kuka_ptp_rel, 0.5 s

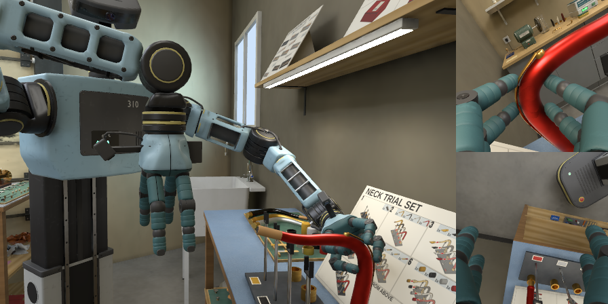R joints 122 43 -122 105 -69 76 86, 466 -181 284, 0 0 -100, -84 54 0, 112, tips 19 -66 131, 19 66 131, -19 66 131, -19 -66 131. L joints 68 40 -101 65 -144 -34 -78, 659 109 205, 59 -81 -8, -73 -49 -49, 25, tips 18 20 129, 19 -21 130, -19 -21 130, -19 22 130. Torso joints 825. Base. Camera 818 -515 427, -59 81 -7, 81 59 1

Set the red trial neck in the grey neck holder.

R: PTP_REL {A1 -0.14, A2 -0.13, A3 -0.01, A4 -0.23, A5 0.01, A6 -0.03, A7 -0.10}
L: PTP_REL {A1 -2.13, A2 0.99, A3 1.05, A4 4.96, A5 3.49, A6 3.81, A7 -13.67}
L: GRIP(9.9)
L: SET_thumb({thumb_x 0.1, thumb_y 0.9, thumb_z 1.0})
L: SET_index({index_x 0.0, index_y 0.9, index_z 0.0})
L: SET_middle({middle_x 0.0, middle_y 0.1, middle_z -1.0})
L: SET_ring({ring_x 0.0, ring_y 0.1, ring_z -1.0})
